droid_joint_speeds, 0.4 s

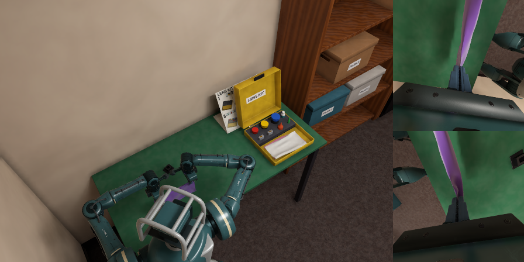R joints 87 59 -79 120 93 -98 -28, 387 -232 200, 0 0 -100, 100 -1 0, 3. L joints 101 10 -95 98 101 -86 -3, 387 -31 198, 0 1 -100, -100 0 0, 2. Torso joints 434. Base. Camera -505 111 1764, 58 -27 -77, -49 -87 -7

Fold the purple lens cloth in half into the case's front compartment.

[0.00, 0.00, 0.00, 0.00, 0.00, 0.00, 0.00, 0.96, 0.00, 0.00, 0.00, 0.00, 0.00, 0.00, 0.00, 1.00, 0.000, 0.000, -0.080, 0.000]
